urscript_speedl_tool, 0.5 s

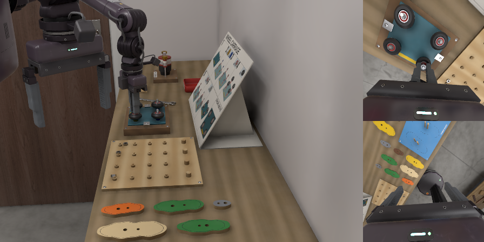R -187 259 662, 0 100 0, -77 0 -64, 110. L -164 506 1290, 0 100 0, 50 0 -86, 13. Base. Camera 571, -1 39 92, 100 2 0

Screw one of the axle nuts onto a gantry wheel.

speedl(in_tool([0.000, 0.000, 0.000, 0.00, 0.00, 0.00]), a=5) # right
rq_move(0) # right
speedl(in_tool([-0.001, 0.001, 0.000, 0.00, 0.00, 2.01]), a=5) # left
rq_move(232) # left
set_base([0.000, 0.000, 0.000])
